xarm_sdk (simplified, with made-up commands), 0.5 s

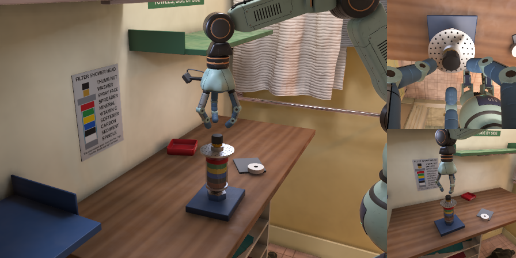R 431 260 258, 0 1 -100, -43 -90 -1, 45, tips 0 -30 146, 27 15 146, -27 15 146. Base. Camera 8 1182 599, 45 -83 -34, -88 -47 -1
arm.set_servo_cartesian([431.0, 260.4, 257.8, -179.6, 0.4, -25.4])
arm.set_gripper_position(272)
arm.move_thumb(0.0, -30.4, 146.3)
arm.move_index(26.8, 15.3, 146.2)
arm.move_middle(-26.8, 15.2, 146.2)
base.move(0.0, 0.0, 0.0)

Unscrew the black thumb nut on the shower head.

arm.set_servo_cartesian([430.5, 260.5, 239.2, -180.1, 0.3, -37.0])
arm.set_gripper_position(264)
arm.move_thumb(0.0, -30.2, 146.1)
arm.move_index(26.1, 15.0, 146.4)
arm.move_middle(-26.1, 14.9, 146.4)
base.move(-0.2, -0.1, 0.0)
